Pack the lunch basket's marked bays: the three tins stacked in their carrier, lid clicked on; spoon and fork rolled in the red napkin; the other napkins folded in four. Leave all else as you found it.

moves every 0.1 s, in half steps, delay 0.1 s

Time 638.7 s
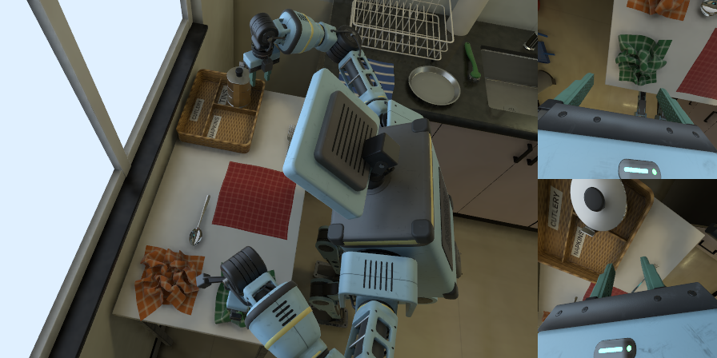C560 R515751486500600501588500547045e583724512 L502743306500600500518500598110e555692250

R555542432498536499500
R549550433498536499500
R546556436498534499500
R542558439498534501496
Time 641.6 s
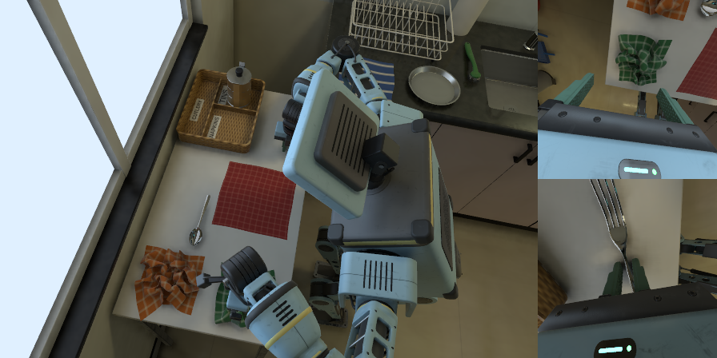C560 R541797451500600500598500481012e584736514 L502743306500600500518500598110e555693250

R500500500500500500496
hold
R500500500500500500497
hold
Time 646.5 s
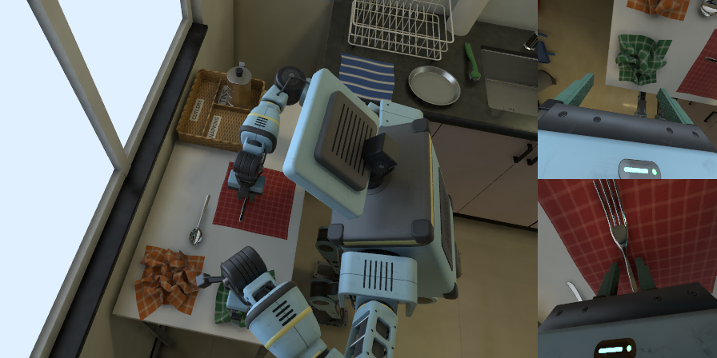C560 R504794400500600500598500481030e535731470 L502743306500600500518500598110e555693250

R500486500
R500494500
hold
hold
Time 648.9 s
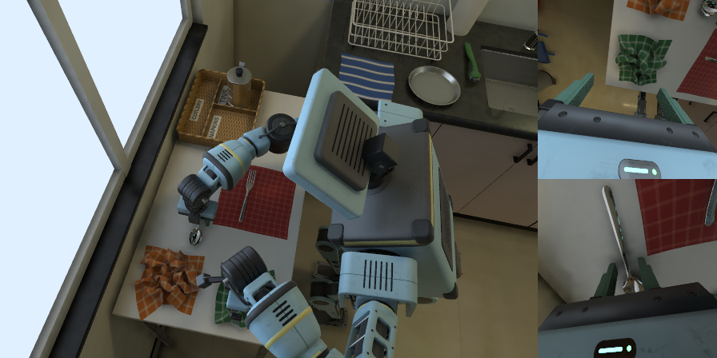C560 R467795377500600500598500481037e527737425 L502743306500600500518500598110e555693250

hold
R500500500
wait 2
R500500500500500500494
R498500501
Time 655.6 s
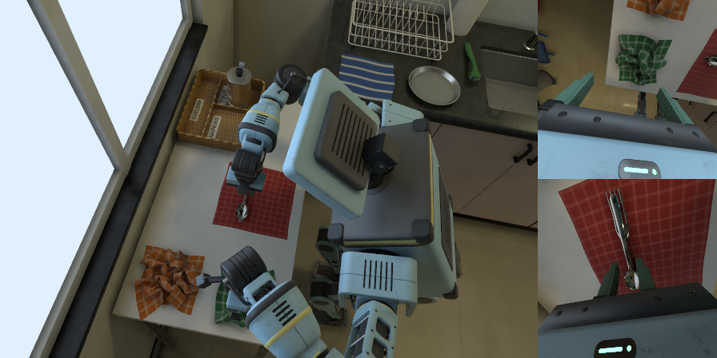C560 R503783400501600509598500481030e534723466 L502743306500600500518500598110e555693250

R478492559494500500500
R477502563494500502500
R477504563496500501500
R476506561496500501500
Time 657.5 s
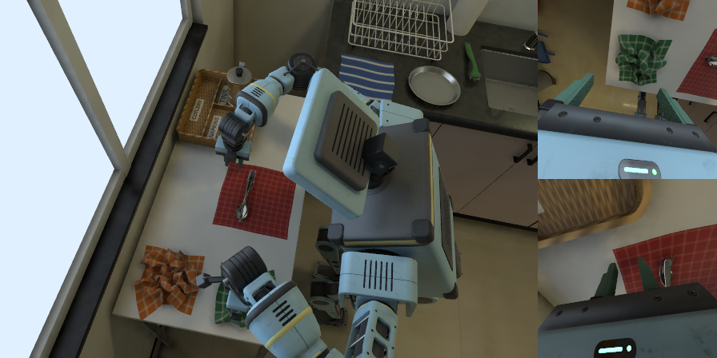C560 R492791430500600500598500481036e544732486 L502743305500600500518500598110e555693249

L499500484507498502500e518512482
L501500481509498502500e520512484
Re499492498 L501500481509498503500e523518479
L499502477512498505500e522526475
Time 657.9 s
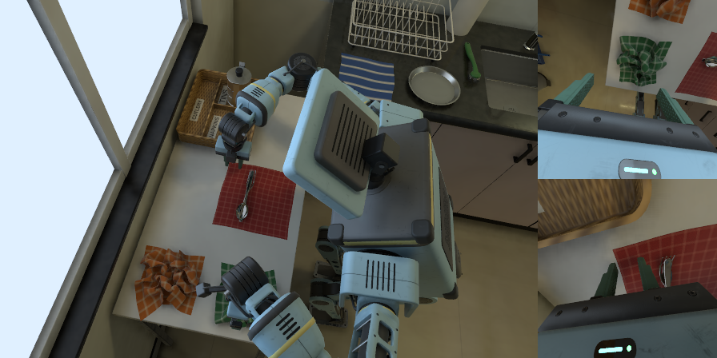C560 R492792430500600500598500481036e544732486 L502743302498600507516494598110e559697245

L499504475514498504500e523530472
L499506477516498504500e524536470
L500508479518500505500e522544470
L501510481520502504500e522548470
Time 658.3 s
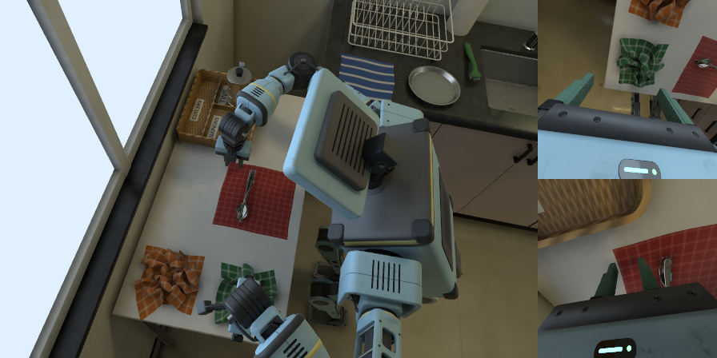C560 R492791430500600500598500481036e544731486 L502744297495598517515484597110e564705238

L500512485520502504500e519554472
L498514492521504506500e515558475
L496518499523506508500e510566476
R500500500 L495518506525508507500e504568480
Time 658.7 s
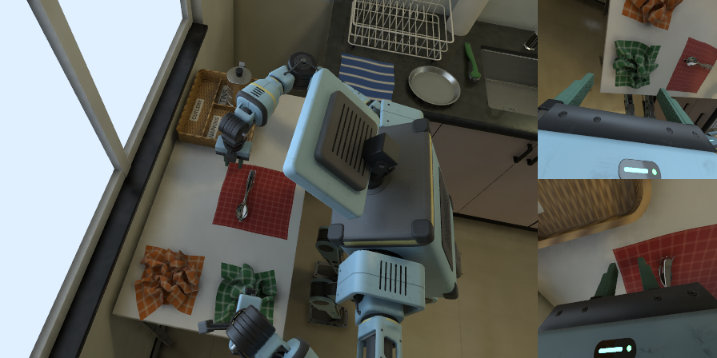C560 R492792430500600500598500481036e544731486 L502747294491594533519469593110e567718233

L494520514525512507500e497572484
L491520526526514509500e487572491
L490518536526518509500
L491514547526522511500e470574503
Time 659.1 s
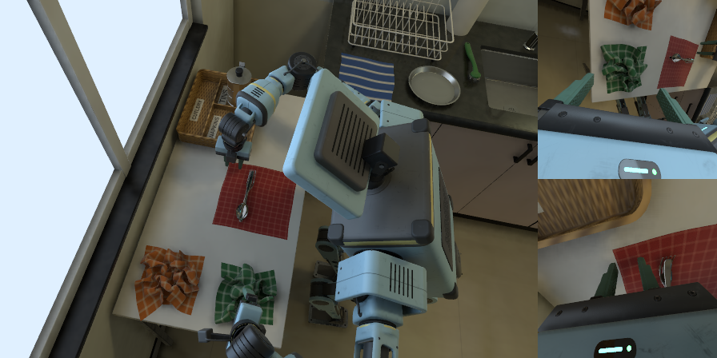C560 R492791430500600500598500481036e544731486 L500751299490585552530453583110e565733230

Re498502501 L490510559524524512500e461572509
L491504569524526512500e453566516
L492498579523530514500e441558526
L493500583519532513500e436552531
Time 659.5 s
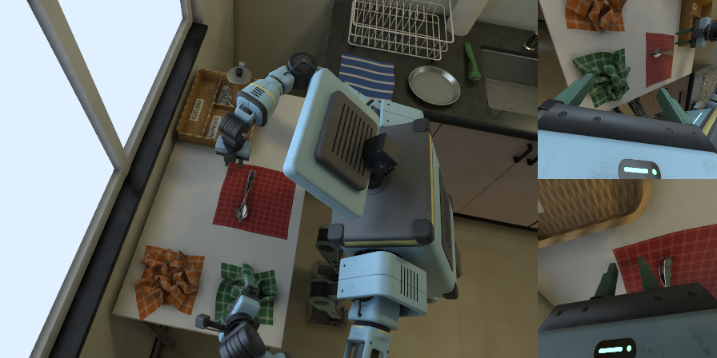C560 R492792430500600500598500481036e544732486 L498753312494573568548442566110e555748234

L493498583515532514500e430538539
L489506581510534514500e430530544
L483516576504534513500e429524548
L479522569496534514500e428510553
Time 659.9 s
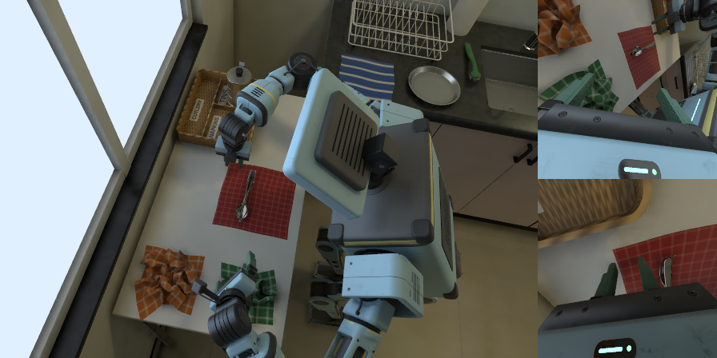C560 R492791430500600500598500481036e544731486 L496753330506566575569443545110e539755243

L478528567492534515500e431498554
L480528565488532516500e434488557
L483528563486532515500e438482558
L487526562484532515500e442474559
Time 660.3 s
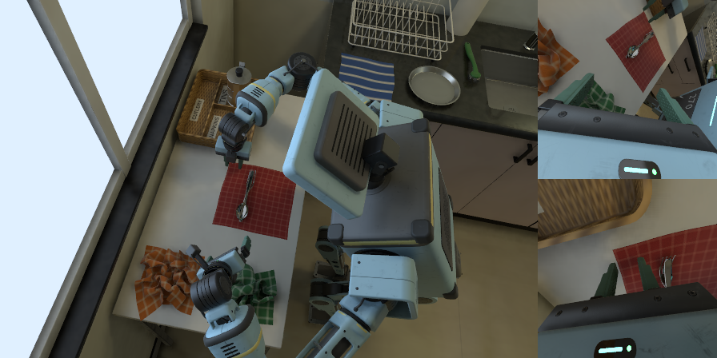C560 R492792430500600500598500481036e544732486 L492759345516573567584454529110e525753256

L488524558480532518500e447466560
L488522552478532519500e453464560
L488522545478530519500e459458558
L487520539477526519500e466454554
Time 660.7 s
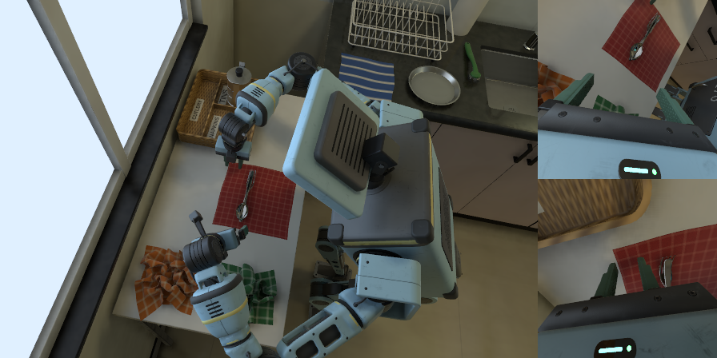C560 R492791430500600500598500481036e544731486 L489765357521584550594469513110e514745269

L487518533476524518500e470452553
L487514527476524518500e476450551
L485512519476522518500e481456547
L484506515476520518500e486454544
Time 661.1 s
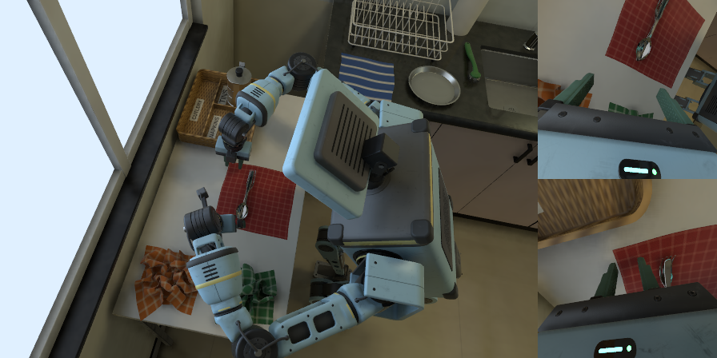C560 R492791430500600500598500481036e544732486 L486768363516594531599483499110e509735280

L484506511477518515500e489460541
L481502508479516515500e492460536
L483502505481512514500e496464530
L486500502483510513500e498466528
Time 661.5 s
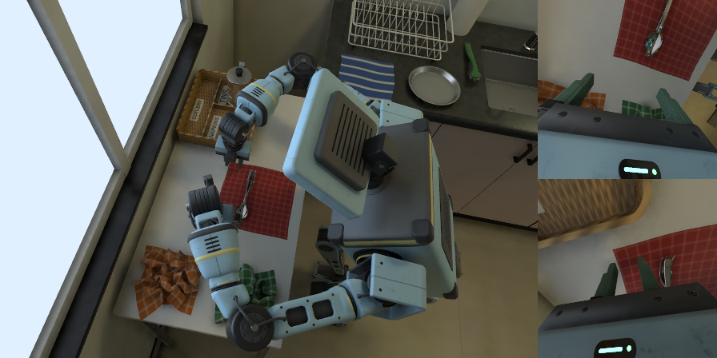C560 R492791430500600500598500481036e544731486 L482769365508599513599493488110e507727288

L487498500486510510500e500472521
L487498500488508508500e500476521
L489498499490504507500
L494498500493502504500
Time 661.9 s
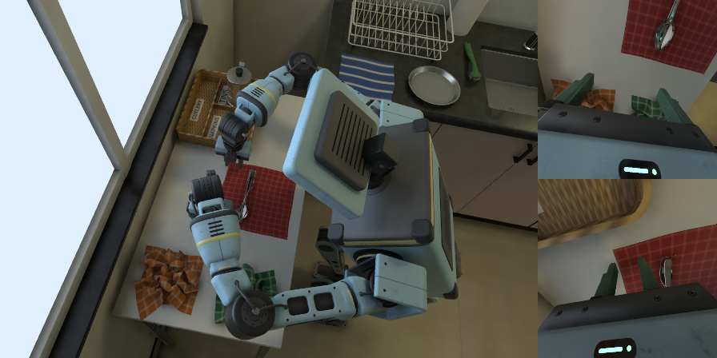C560 R492792430500600500598500481036e544732486 L480769365502600502598499482110e507722293

L498498499497502503500
hold
L500500500
hold
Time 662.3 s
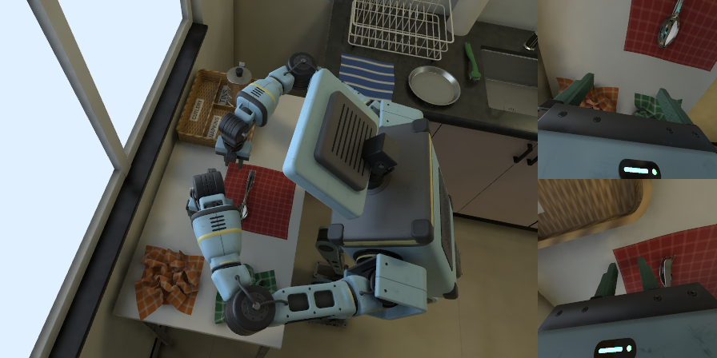C560 R492791430500600500598500481036e544732486 L479769365500600500598500481110e507721293

hold
L503510510499500498488
R500502500 L506522519499500498467
R500504500 L507532529500500500500
R500506500 L508538535501500502470
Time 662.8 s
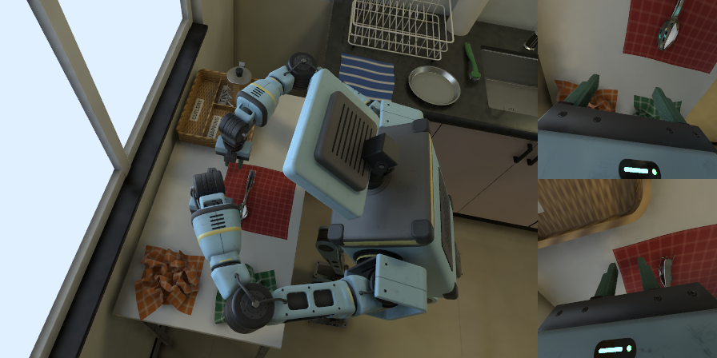C560 R492792430500600500598500481036e544732486 L480772368500600500598500481079e506723297

R502506499 L509540539e493512531
R502506499 L509542539500500500476e493512533
L509544537
R500504500 L508546533502500499493
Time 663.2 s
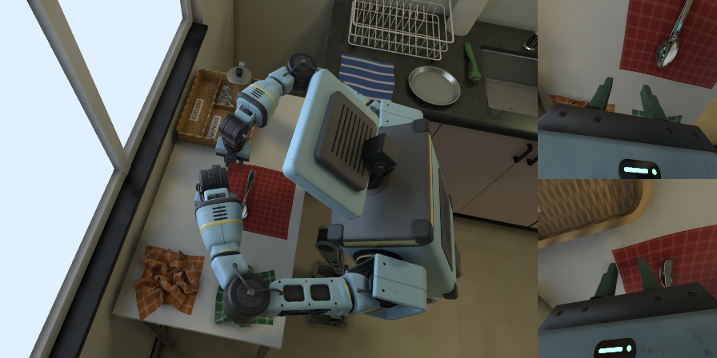C560 R492793429500600500598500481036e544732486 L482781376500600500598500481039e504726303

R500506500 L506550521
R502506499 L503554512500500500500
R502504499 L501544504
L501530502
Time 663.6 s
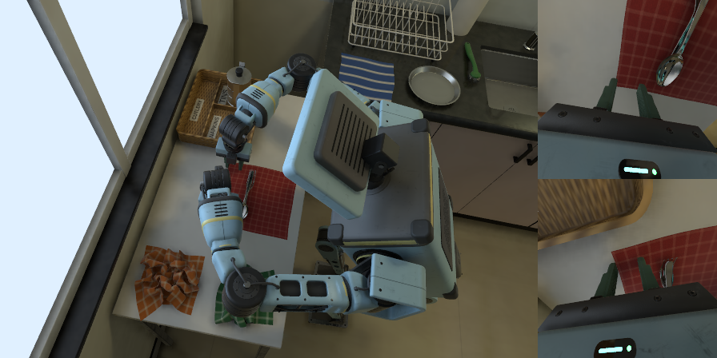C560 R493794429500600500598500481036e544733486 L483792380500600500598500481035e503732306

R500504500 L500518500
R500506500 L500510500
R500508500 L498506501
R500508500 L500508500
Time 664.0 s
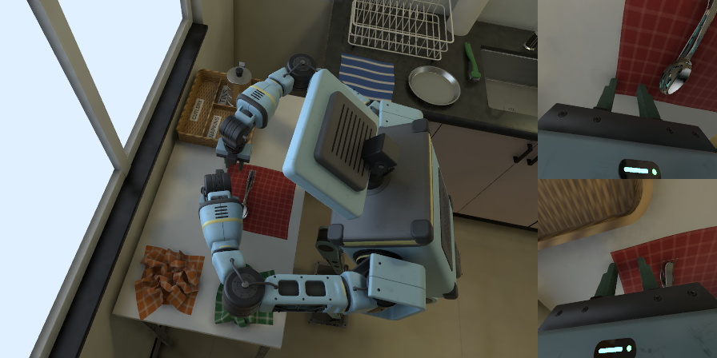C560 R493795429500600500598500481036e544734486 L483795381500600500598500481035e503734306

R500508500 L500508500
R500508500 L499508498e500500500
R500506500 L499508498e500498500
R500506500 L500508500e500500500
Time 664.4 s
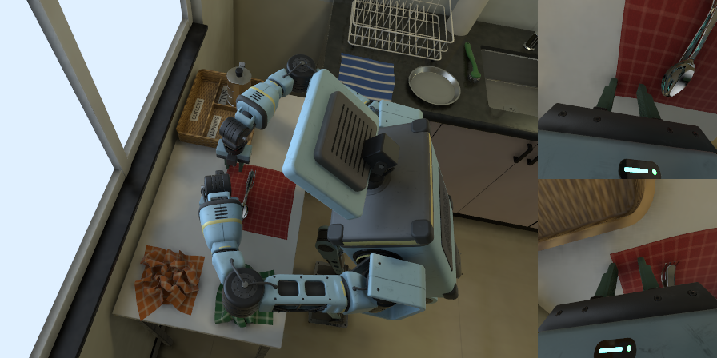C560 R493797429500600500598500481036e544734486 L483796381500600500598500481035e503734306

R500504500500500500497 Le500504500
R500504500500500500496
hold
R500504500500500500503
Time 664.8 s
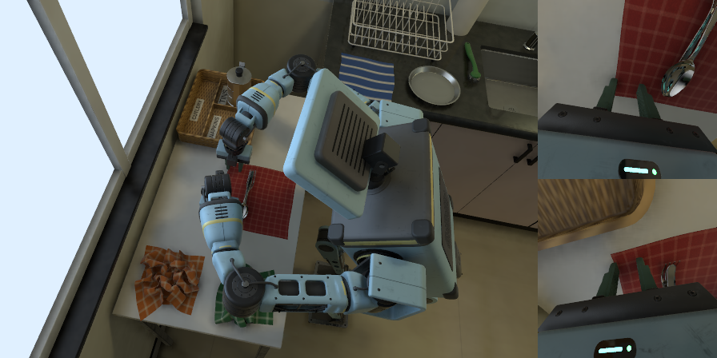C560 R493797429500600500598500481031e544734486 L483796381500600500598500481035e503734306

hold
hold
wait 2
R502504499500500500494 L502506499500500500493
R504502501500500500490 L506504498500500500490
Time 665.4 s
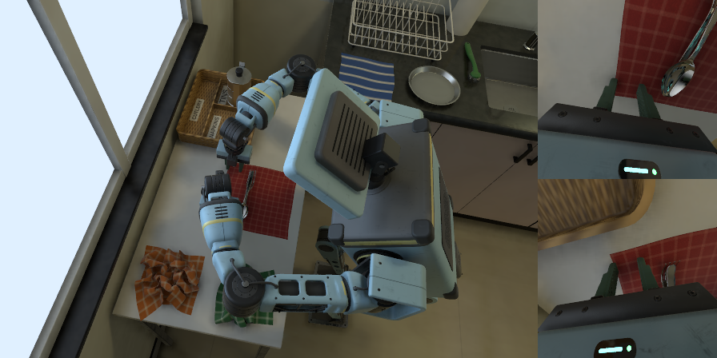C560 R493797429500600500598500481029e544734486 L483796381500600500598500481033e503734306

R506502500 L508504498500500500490
R506502500500500500492 L506504498500500500491
R506502498 L508504498
R506502498500500500495 L508504498500500500495
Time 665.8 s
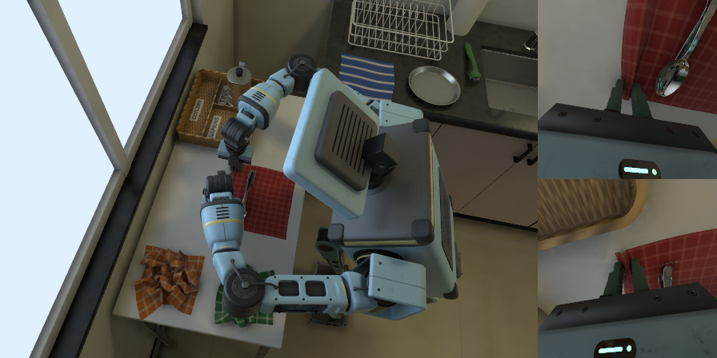C560 R494797429500600500598500481016e545734487 L484796380500600500598500481016e503734306

R508502500 L508504498
R506502500500500500496 L506504498499500498497
R506502500 L508504498
R506502500 L508504498
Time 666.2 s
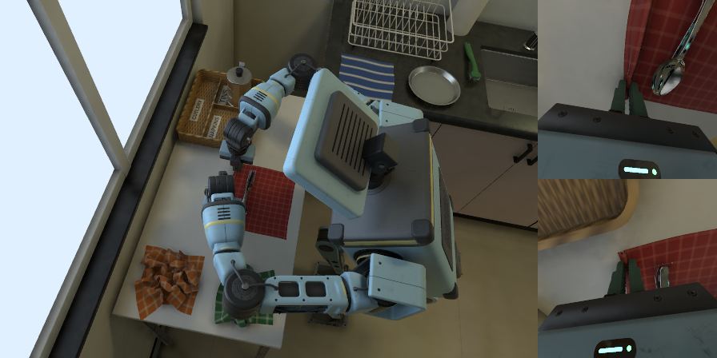C560 R496797429499600500598501481008e545734487 L486796380500600500598500481008e503734305

hold
hold
hold
R502502499 L502504499
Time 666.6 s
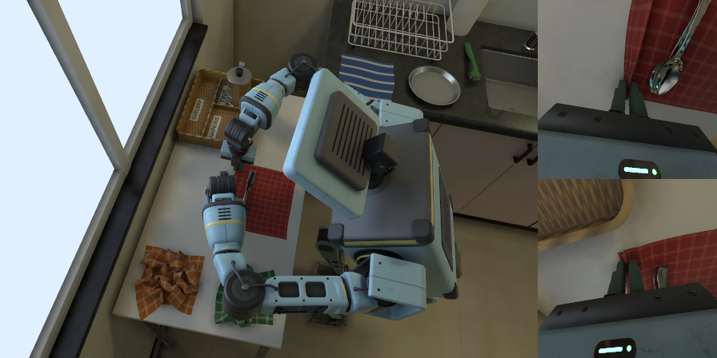C560 R496797429499600500598501481008e545734488 L486796380500600500598500481008e503734305

L504504499
hold
hold
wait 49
R500498500501500504500 L502500499502500506500
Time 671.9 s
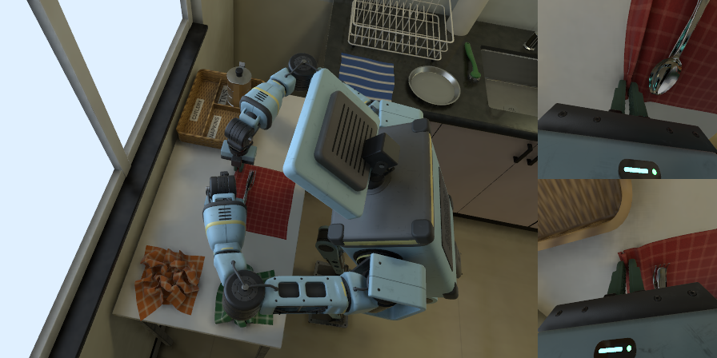C560 R496797429499600500598501481008e546734488 L487796380500600500598500481008e503734305

R502492499503500510500 L504494499502500512500
R502484499503500518500 L506486498503500518500
R504478499505500524500 L504480499504500522500e504472486
R506480498505500525500 L506480498505500524500e504476486
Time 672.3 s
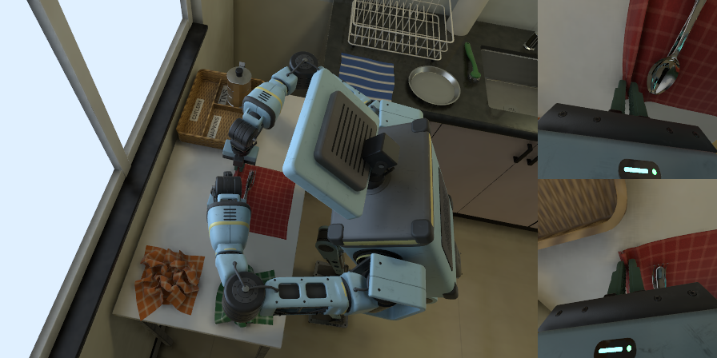C560 R497794429490599502598510481008e548732490 L487794380490599502598510481008e504731302

R508484500505500524500 L508484500505500524500e504478486
R508488500505500524500 L510488497505500524500e503484489
R508486498503500524500 L510486497505500524500
R510488497503500524500e511488509 L510488499505500524500
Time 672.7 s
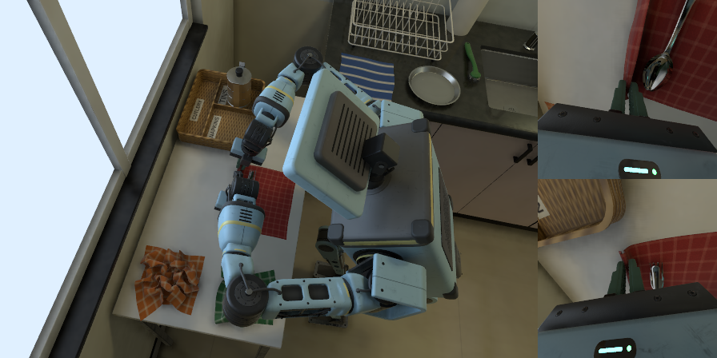C560 R498791428472596506594529482008e551730493 L489791379472596506594528481008e504727299

R510488499505500524500 L512490498505500524500
R512490498505500525500 L512490497505500525500
R513492496505500524500 L512492497505500524500
R514494498505500524500 L514494498503500524500
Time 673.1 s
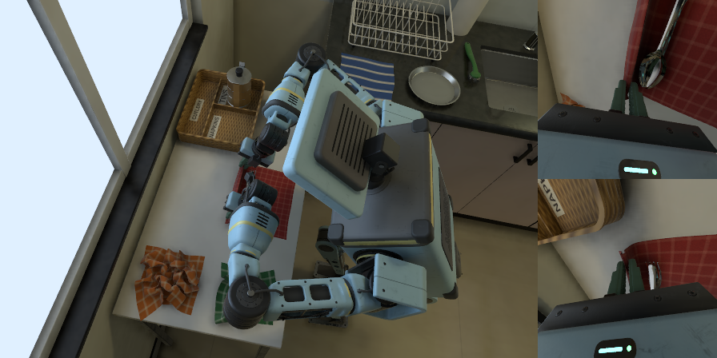C560 R501788428455589508587546483008e553729494 L491789379455589510587546483008e505725299

R512494498505502524500 L514494498503500524500
R512496498505500524500 L514496498505500524500
R514498498505500525500 L513498496505500524500
R516502497505500525500 L513500496505500524500
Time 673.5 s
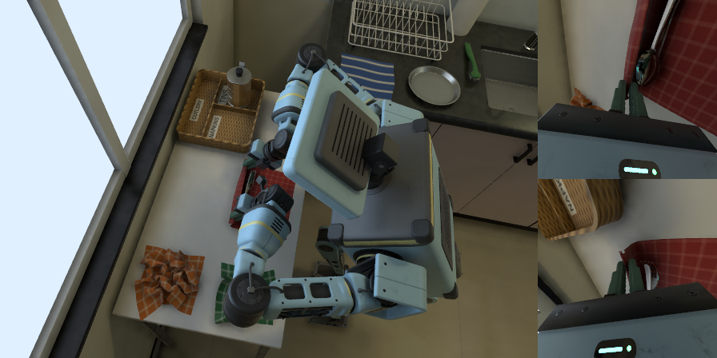C560 R504787427440579512578561485008e553730495 L494787378440579512578561485008e505725301

R513500496505500524500 L514500498505498524500e496500522
R512500497503500518500 L512500498504498520500e498498521
R508500498502500512500e494506495 L508500500502500514500
R506502500502500506500
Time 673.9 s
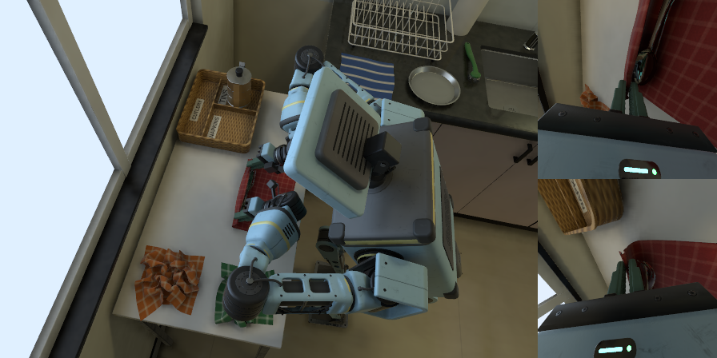C560 R507788427429569514567573487008e551733494 L497788378428568514567573487008e504725305

L500496500
hold
hold
hold
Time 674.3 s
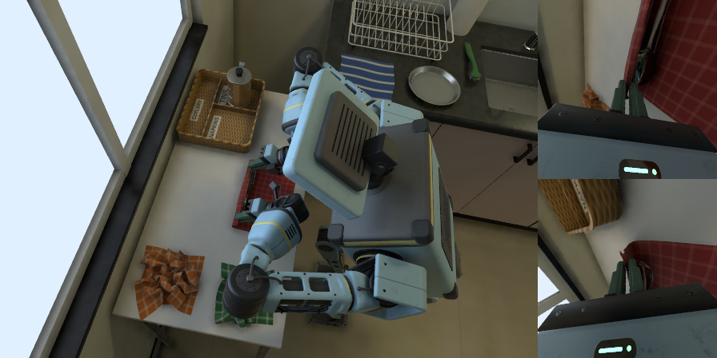C560 R507787427427567514566574487007e551732493 L497787378427567514566574487008e504725305

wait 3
R504502499499500496500 L506500498499500496500
R508502500498500492500 L510502497498500492500
R514504498498500488500 L514504498498500488500
R518504497497500484500 L518504497497500484500
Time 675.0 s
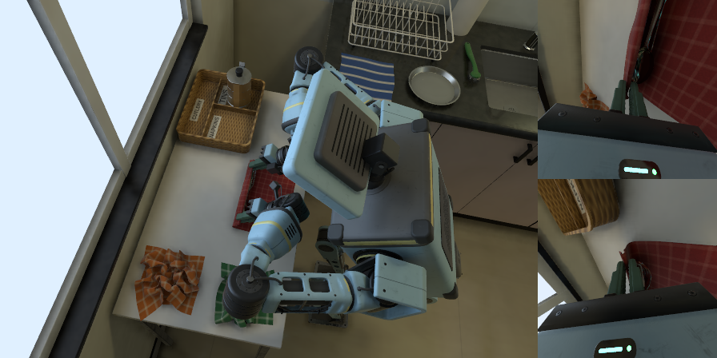C560 R509788426431571514569571486008e551732494 L499788377431571514570570486008e504725304

R520506496497500482500 L519506494495500485500
R520506496497500484500 L520506496497500484495
R515504495498500488500 L516506497498500486493
R510504497497500490500 L510504497497500490500
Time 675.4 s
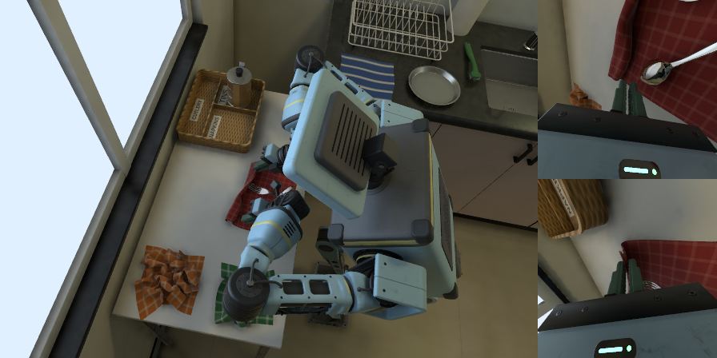C560 R513789426439578512577562485008e552731494 L503789377439579512577562485000e504725303

R504502499
hold
hold
hold
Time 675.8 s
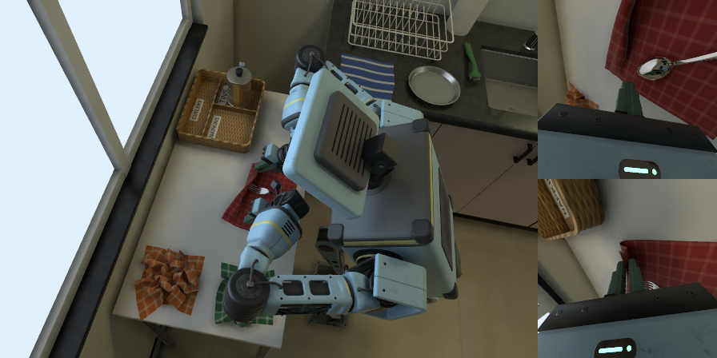C560 R513789425441580511578560485008e552731494 L504789376441580511578560484000e504725303

hold
hold
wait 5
R494498502 L501494498498502494510
R487496504499500498500 L505488496497506488514
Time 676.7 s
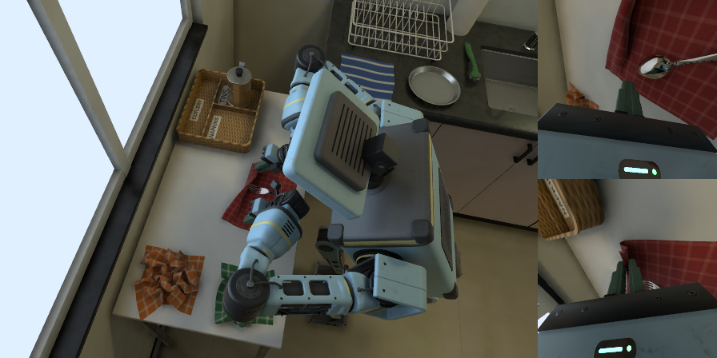C560 R513789425441580511578560485008e552731495 L504789376441580511579560484000e504725302

R478494504 L507480494497508482500
R475494505501500496500 L508476493496510478506
R475498505499500490500 L510478497493514477500
R475502505497500482500 L511482501494516479500
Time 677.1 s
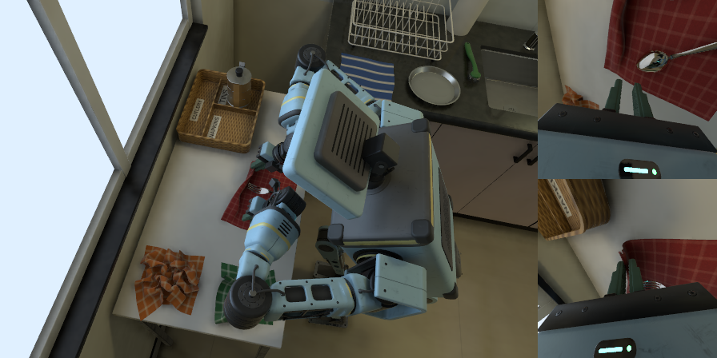C560 R508788426443581511580558485008e553730495 L505785375454588512585548477020e506722296

R476504505496500478500 L511488503493520483500
R478504502495500476500 L512492505492522486504
R478506502495500475500 L514494506492522488500
R478508504495500475500 L513494509494522487500
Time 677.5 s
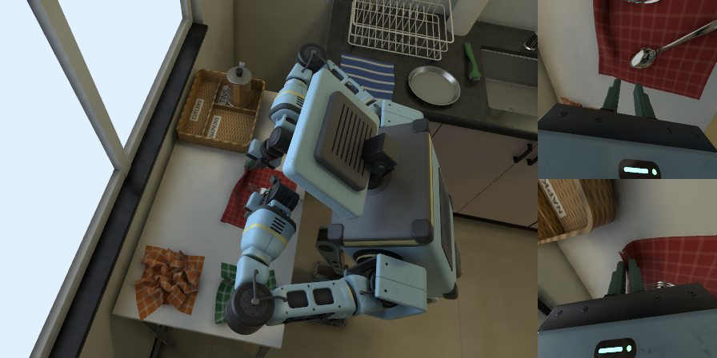C560 R503789427457590509588544483008e552730494 L508782376467594513585535462024e506721295

R478510504495500475500 L513494509494524487500
R480512504495500475500e488498489 L512496507493524490504
R482514503494500473500 L515496508493524490500
R484516503494500473500 L513494509493524490500
